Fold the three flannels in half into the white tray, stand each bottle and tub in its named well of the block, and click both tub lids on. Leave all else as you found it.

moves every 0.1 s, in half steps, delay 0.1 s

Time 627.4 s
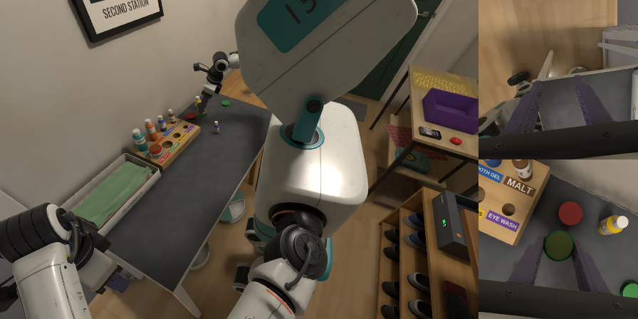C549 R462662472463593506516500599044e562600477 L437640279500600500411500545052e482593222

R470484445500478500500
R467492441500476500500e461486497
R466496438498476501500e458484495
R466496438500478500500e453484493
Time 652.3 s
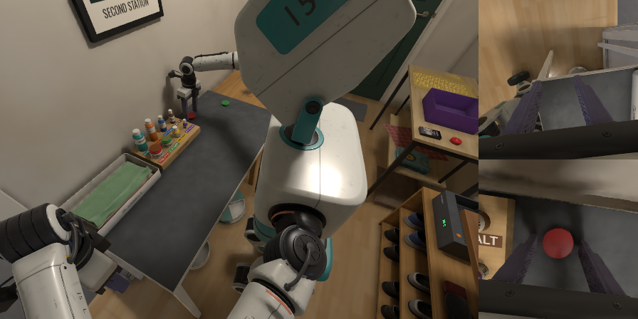C549 R446680481492600504545500589068e524599468 L437640279500600500411500545052e482593222

hold
R500500500
hold
R500500500500500500460
R500500500500500500460
R500500500500500500460
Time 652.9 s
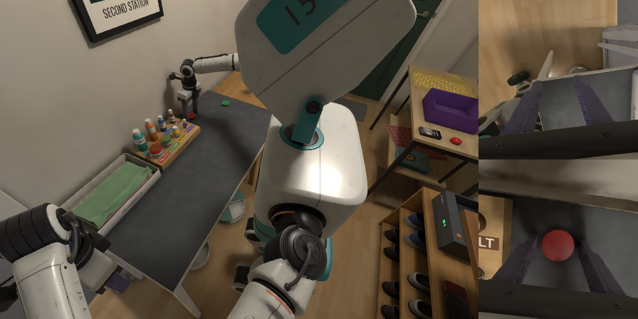C549 R446681481492600504545500589068e524599468 L437640279500600500411500545052e482593222

hold
R500500500500500500460
R500500500500500500490
R500500500500500500490
R500500500500500500490
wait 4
R500488500
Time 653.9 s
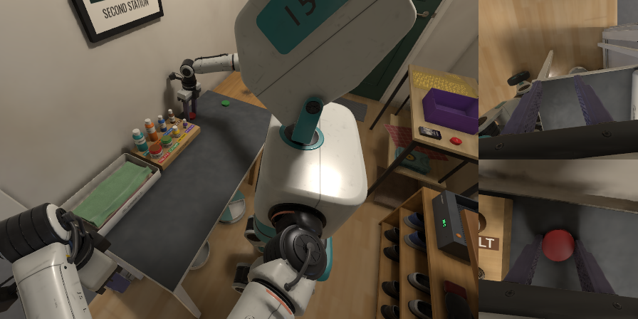C549 R446681481492600504545500589051e524599468 L437640279500600500411500545052e482593222

R500476500
R502460499
R505450496
R514444487
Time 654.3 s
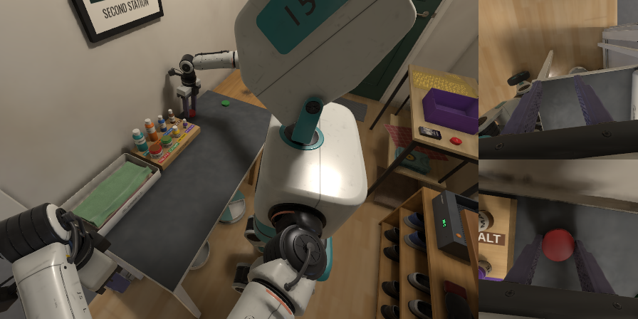C549 R446673481491600504545500589051e526596469 L437640279500600500411500545052e482593222

R522442478
R525444468
R523452462
R515464457e511480502
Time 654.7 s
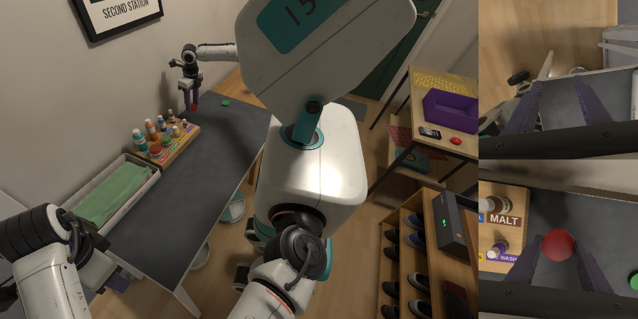C549 R451661475491600504545500589051e532592471 L437640279500600500411500545052e482593222

R507472451499500498500e501480497
R503476442
R499480435
R496486432
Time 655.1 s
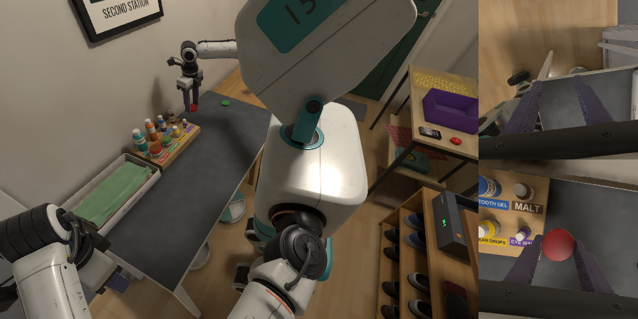C549 R452655462492600505545500589051e532589470 L437640279500600500411500545052e482593222

R494492432
R489496436
R483500438e469490483
R475500441e465484478
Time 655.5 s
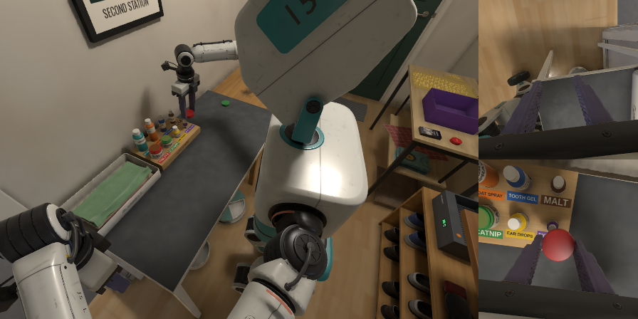C549 R450654450492600504545500589051e528588468 L437640279500600500411500545052e482593222

R472500442
R467500441
R465500442
R464500445
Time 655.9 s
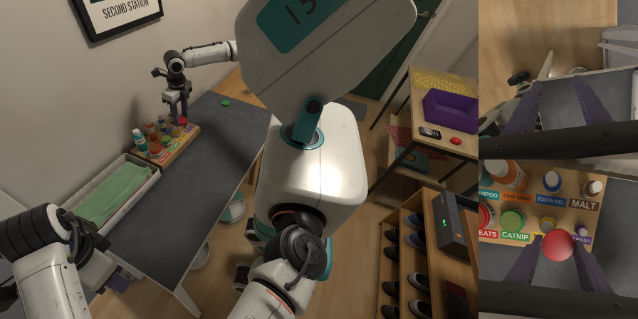C549 R442654435492600504545500589051e516585461 L437640279500600500411500545052e482593222

R466500444
R466500444
R466502444
R464504445e460496459
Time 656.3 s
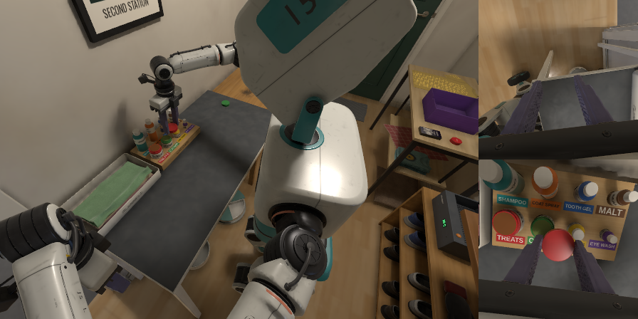C549 R435654424492600504545500589051e509585455 L437640279500600500411500545052e482593222

R464506445e462496456
R463506447e461502454
R463510449e463506454
R464514451
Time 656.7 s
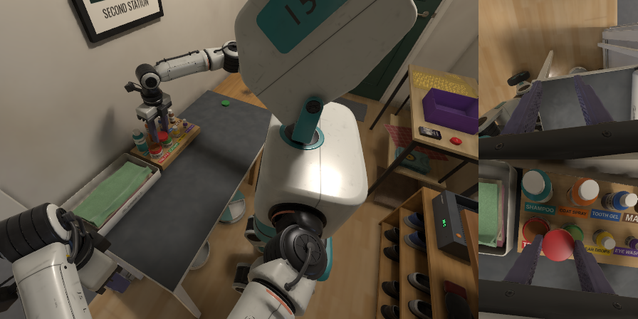C549 R427655412493600504545500589051e500585445 L437640279500600500411500545052e482593222

R471518457
R483520474
R493520492
R498514501
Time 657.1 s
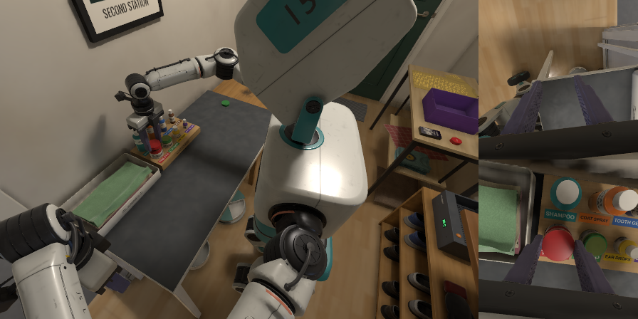C549 R422660405492600504545500589051e493588437 L437640279500600500411500545052e482593222

hold
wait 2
R500500500
R500502500
R502506499
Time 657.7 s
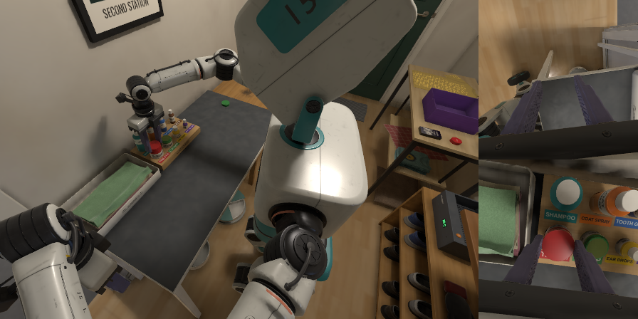C549 R422661405492600504545500589051e494588437 L437640279500600500411500545052e482593222

R502508499
R500508500
R500508500
R500508500
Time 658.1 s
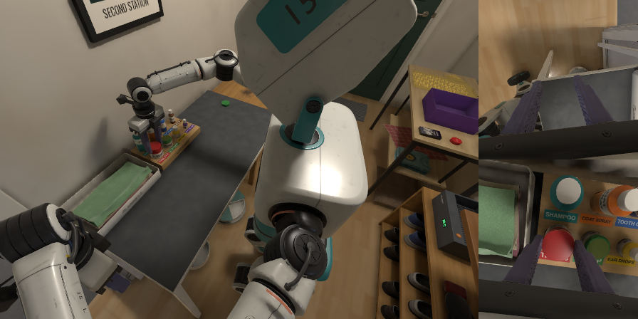C549 R422662405492600504545500589051e494589437 L437640279500600500411500545052e482593222

R500508500
R500508500
R500510500
R500512500
R500514500
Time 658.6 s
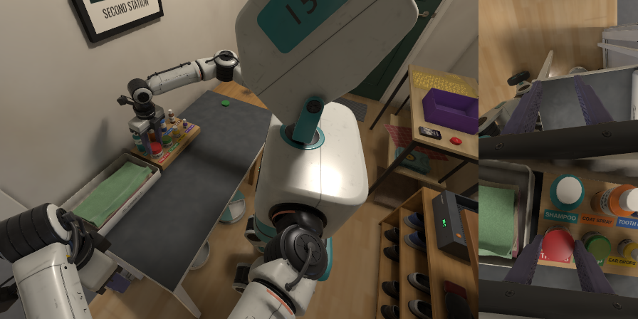C549 R422663405491600504545500589051e493590437 L437640279500600500411499545052e482593222

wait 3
R500514500
R500516500
R500518500
hold
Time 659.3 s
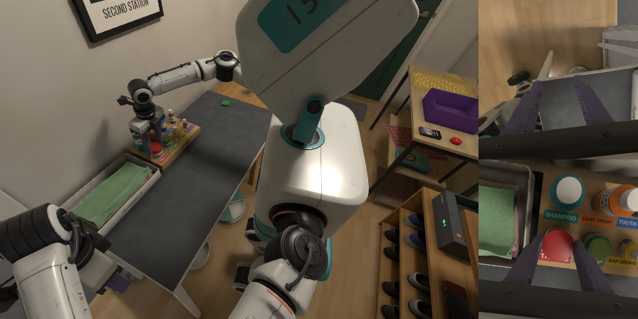C549 R422663405491600504545500589051e493590437 L437640279500600501411499545052e482593222

R500520500
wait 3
R500516500
R500512500
R500508500
R500504500
R500500500
R500496500
R500492500
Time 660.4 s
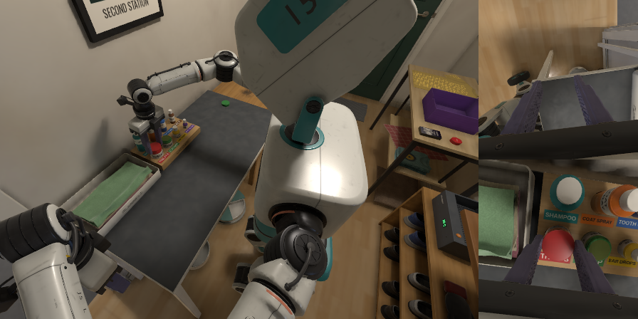C549 R422663405492600504545500589051e493590437 L437640279500600500411500545052e482593222

R500490500
hold
R500498500
hold
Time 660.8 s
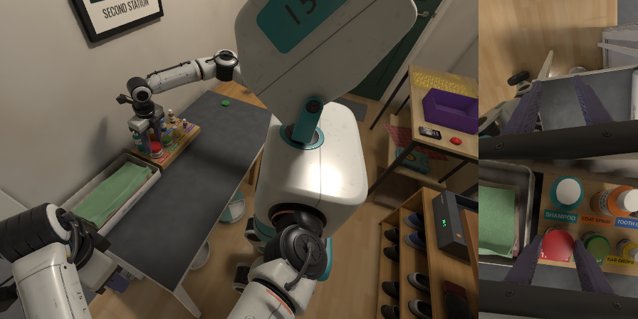C549 R422662405492600504545500589051e493589437 L437640279500600500411500545052e482593222

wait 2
R500504500
R502506499
R502506499
R500504500
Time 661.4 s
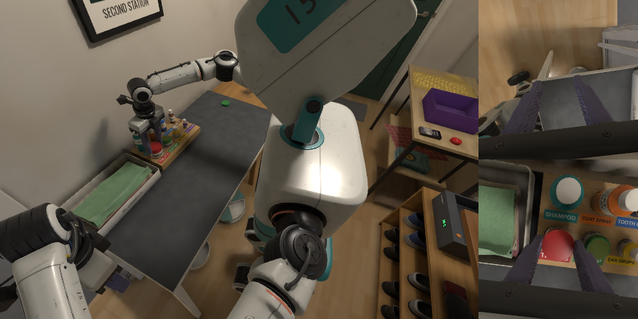C549 R422663405492600504545500589051e493590437 L437640279500600500411500545052e482593222

R500504500
hold
hold
hold
R500500500500500500510
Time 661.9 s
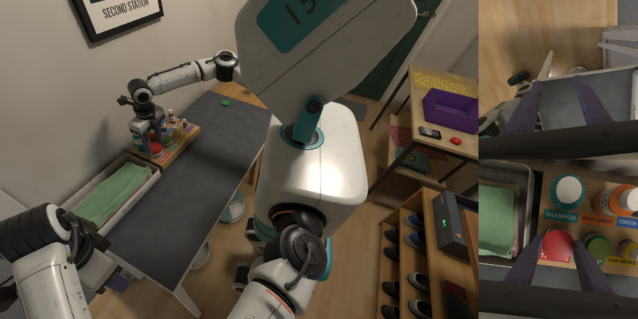C549 R422663405492600504545500589051e493590438 L437640279500600500411500545052e482593222

hold
hold
hold
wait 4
R499486498e501486496
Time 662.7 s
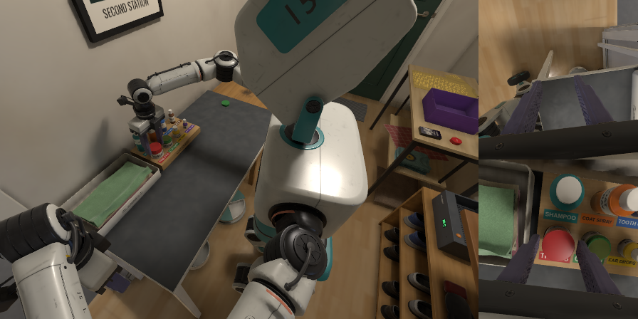C549 R422663405492600504545500589061e493590438 L437640279500600500411500545052e482593222

R501470497
R508462499
R518466504
R534476518
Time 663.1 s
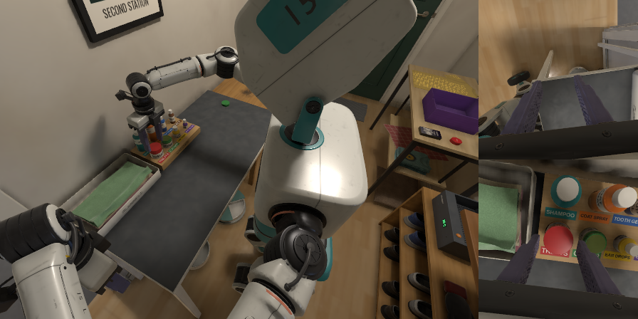C549 R424656405492600504545500589061e495586439 L437640279500600500411500545052e482593222

R552484533
R563490548
R566492556
R559496556e557492556
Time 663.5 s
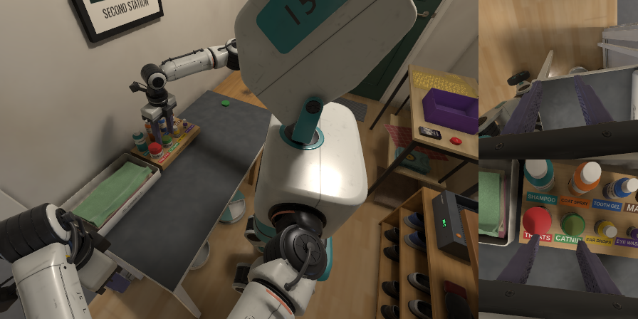C549 R437653414491600504545500589061e506584452 L437640279500600501411500545052e482593222

R550498555499502498500
R545500557
R541502558
R540502560500502500500
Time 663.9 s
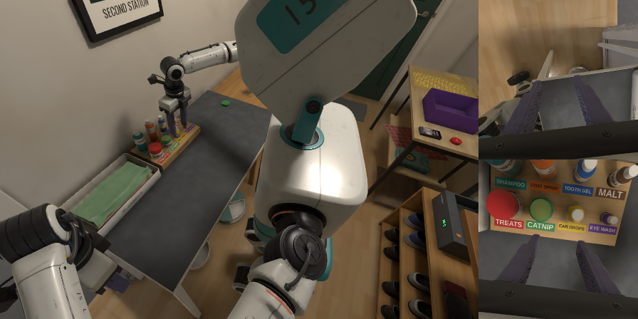C549 R447653427492600504546501589061e518584462 L437640279500600501411500545052e482593222

R540502560
R539502563501502497500
R537502564501502497500e549504526
R535504564
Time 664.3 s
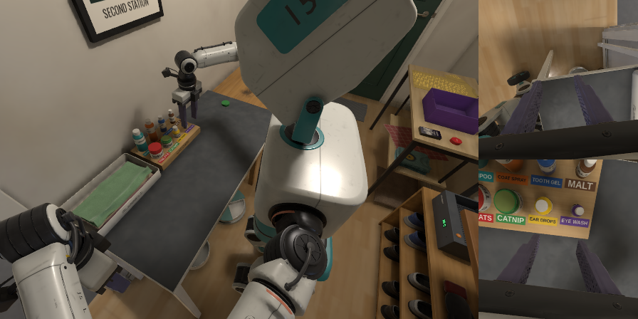C549 R456654440492600504547500588061e530586469 L437640279500600501411500545052e482593222

R535504566500502500500
R535504566500504500500
R533502567
R532504567
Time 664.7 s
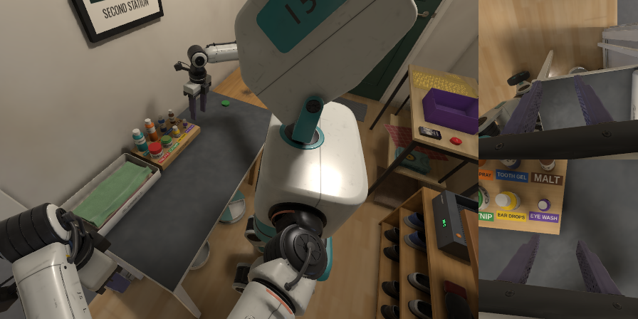C549 R463654453491600504549501587061e539589473 L437640279500600500411500545052e482593222

R533504565501502497500
R533506565501504497500
R531506566
R534506569500504500500
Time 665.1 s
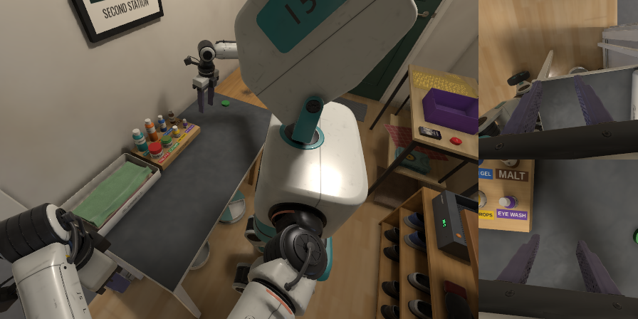C549 R471656469492600504550500586061e550593476 L437640279500600501411500545052e482593222

R534508569500504500500
R533510571502504499500
R531512572502504499500
R530516570500504500500
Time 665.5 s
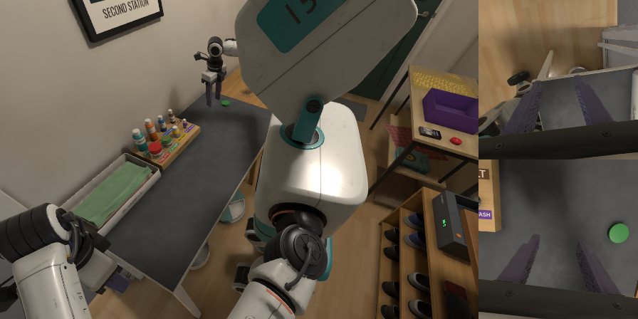C549 R478658485492600504553500585061e558596477 L437640279500600501411500545052e482593222

R530518570500504500500
R530520568502504499500
R528522564502504499500
R525524559502504499500
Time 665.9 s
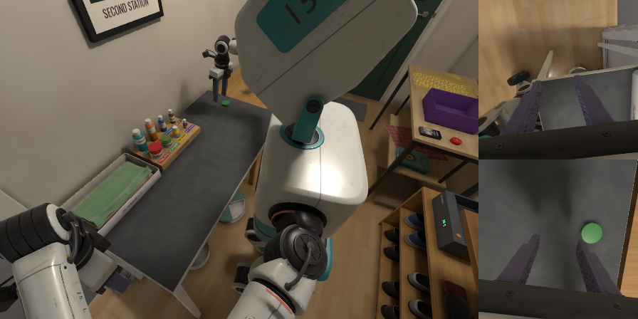C549 R485662500493600504555500583061e562599477 L437640279500600500411500545052e482593222

R521526554501504502500
R521536548
R517544543502502499500e500500500 Le502500499
R513552532502502499500e496498499
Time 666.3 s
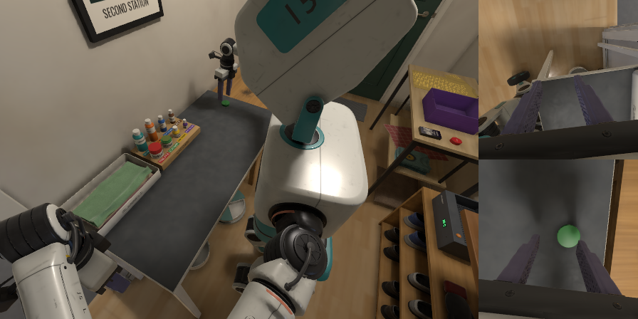C549 R489669509492600504557501582061e563600477 L437640279500600500411500545052e482593222

R504554518
R503546508
R501532502
R500516500
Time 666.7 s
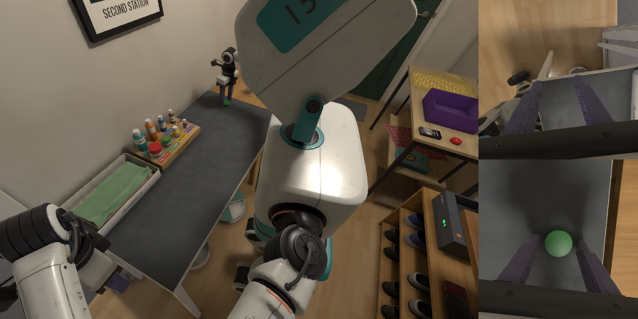C549 R490680513493600505557500582061e562600477 L437640279500600500411500545052e482593222

R500506500
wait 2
R500500500500500500460
R500500500500500500460
R500500500500500500460
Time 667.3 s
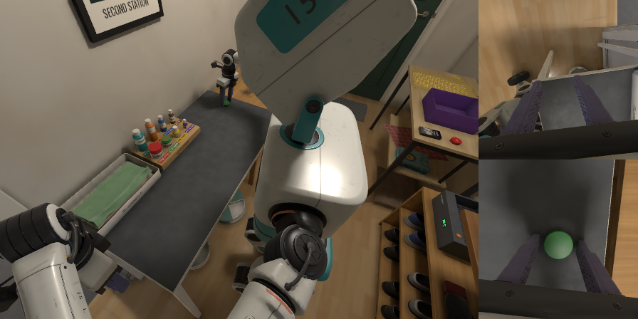C549 R490681513493600505557500582061e562601477 L437640279500600500411500545052e482593222

R500500500500500500460
R500500500500500500490
R500500500500500500490
R500500500500500500490
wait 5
R500486500
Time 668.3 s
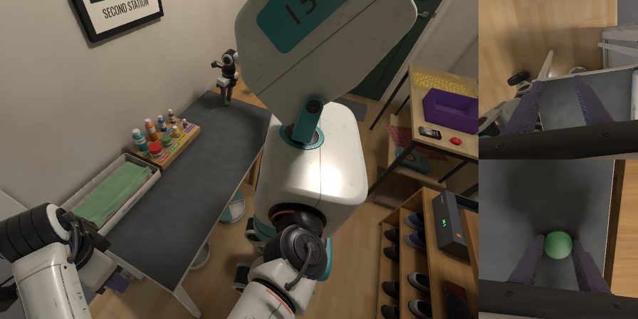C549 R490681513493600505557500582045e562601477 L437640279500600500411500545052e482593222

R500472500
R499460496500498500500
R497454491500496500500
R488452477500492500500
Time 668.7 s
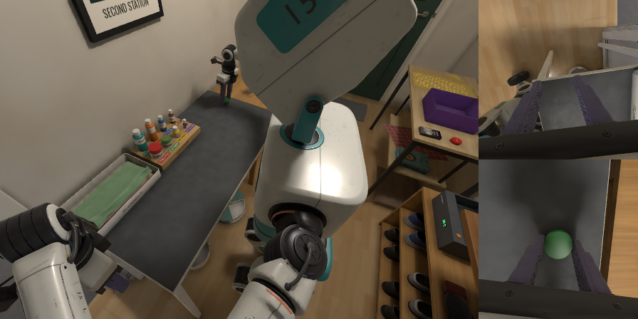C549 R490673512492600505556500583045e563600477 L437640279500600500411500545052e482593222

R480452460499490498500
R473456446499490498500
R468464439500490500500
R469472441498488501500
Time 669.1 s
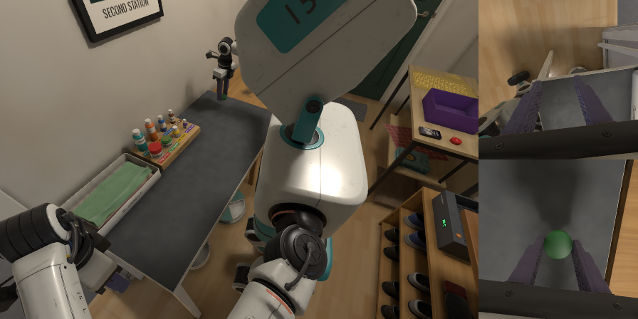C549 R484663501492600505550499587045e562598477 L437640279500600500411500545052e482593222

R470478445498486501500
R470482445500484500500
R470482443499482498500
R467484441497482499500e472482497
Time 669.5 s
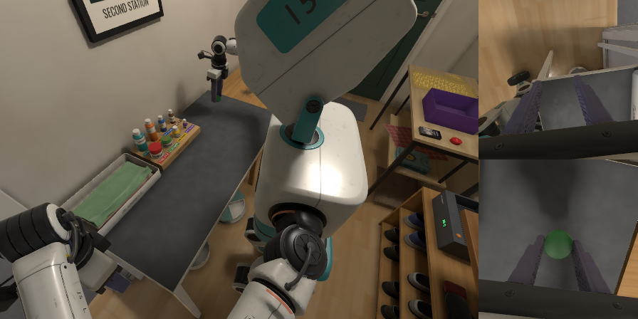C549 R478658489492600504539499592045e557596476 L437640279500600500411500545052e482593222

R467486440498484501500e473480496
R467486440500484500500
R464488438500484500500
R464492438498484501500
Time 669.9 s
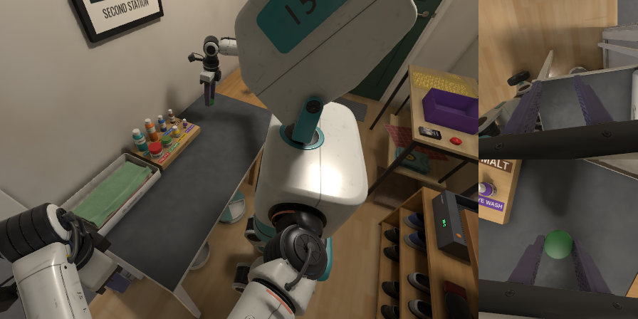C549 R470656476492600503527499596045e550593476 L437640279500600500411500545052e482593222

R464492438498482501500
R465494440500482500500
R465496440500484500500
R465498440498482501500e459482486
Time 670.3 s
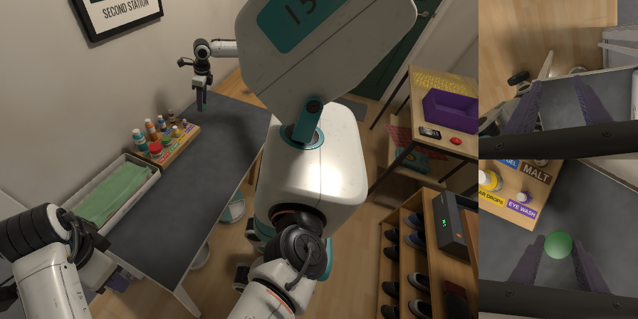C549 R462654462492600502514500599045e542591474 L437640279500600500411500545052e482593222

R465498442499480503500e461482486
R463496443501480502500e459490485
R465500440500480500500e454494482
R463500441500480500500e455490480
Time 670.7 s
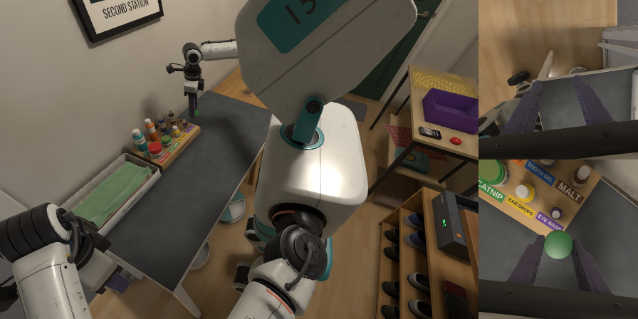C549 R454654449491600500499500600045e532588470 L437640279500600500411500545052e482593222

R461498442498480501500
R462500443498480501500
R462500443500480500500
R458502447501482502500
